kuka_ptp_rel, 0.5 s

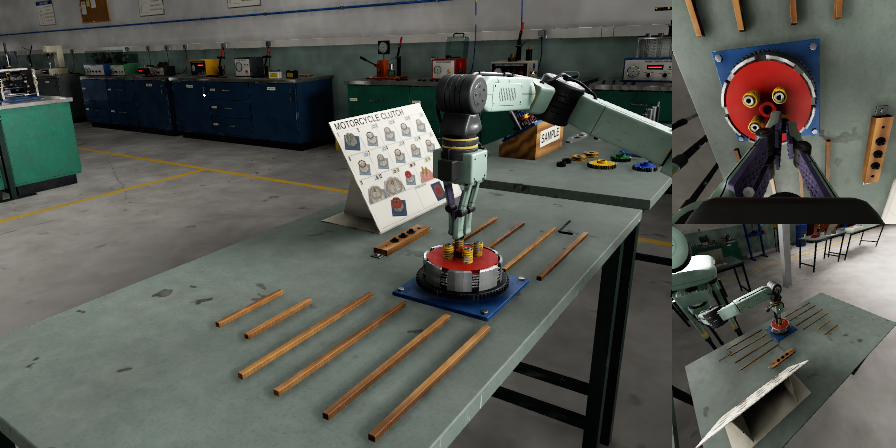R joints -17 112 -87 84 112 -96 4, 487 486 116, 1 0 -100, 99 15 1, 5. Torso joints 607. Base. Camera -206 1265 468, 77 -55 -31, -59 -80 -4

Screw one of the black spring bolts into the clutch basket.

PTP_REL {A1 0.24, A2 0.12, A3 -0.06, A4 0.19, A5 0.52, A6 -0.13, A7 64.40}
GRIP(6.4)
